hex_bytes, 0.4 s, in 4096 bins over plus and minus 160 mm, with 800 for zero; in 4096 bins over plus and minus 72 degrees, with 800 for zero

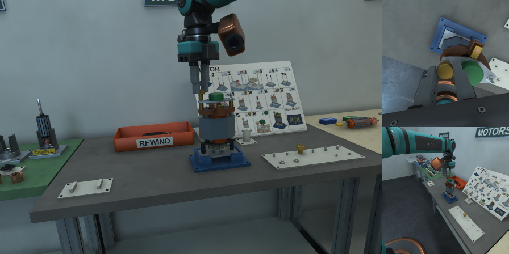R 21 91 684, 0 100 0, 71 0 70, 23. Base. Camera 313, -2 28 96, 100 6 0

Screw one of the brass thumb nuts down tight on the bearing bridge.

7FF7F38008017FD418A6D800800800
